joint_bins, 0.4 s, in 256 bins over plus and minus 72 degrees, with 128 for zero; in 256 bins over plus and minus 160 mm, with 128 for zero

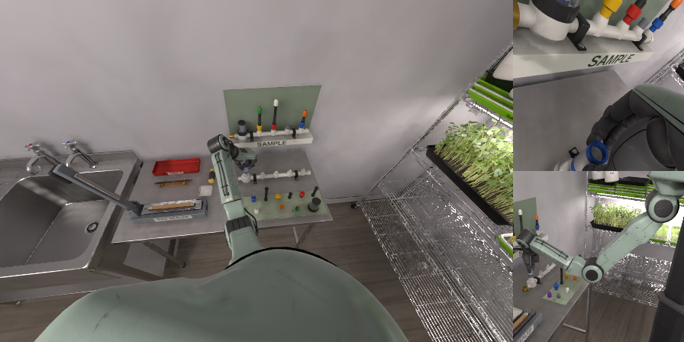R joints -43 32 85 -36 -103 62, 612 336 123, 0 0 -100, 85 -53 0, 17, tips 20 38 148, 31 77 150, 8 72 149, -14 52 68. Torso joints 703. Base. Head 25 51. Camera 99 33 818, 57 27 -78, 42 -91 0

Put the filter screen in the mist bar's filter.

128 127 128 128 128 129 6 128 126 129 128 128 128 128 129 129 128 128 128 128 128 128 128 128 128
